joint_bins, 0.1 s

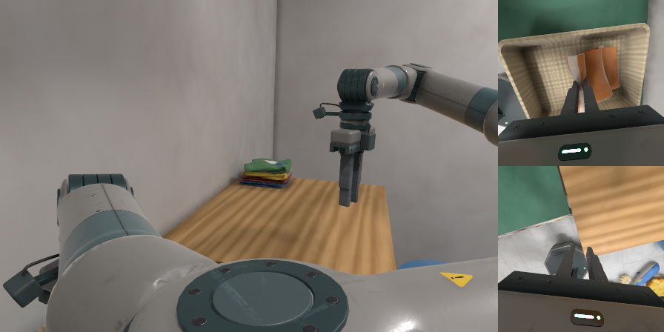R joints 114 62 -103 133 -76 89 -86, 434 -302 972, 0 0 -100, -41 -91 0, 28. L joints 88 34 -92 81 -97 80 -47, 736 226 851, 14 -1 -99, 99 -9 14, 12. Torso joints 632. Base. Camera 423 562 1254, 27 -93 -24, -96 -29 1

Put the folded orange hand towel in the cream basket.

128 128 128 128 128 128 128 56 127 129 127 130 129 130 129 14 128 128 128 128
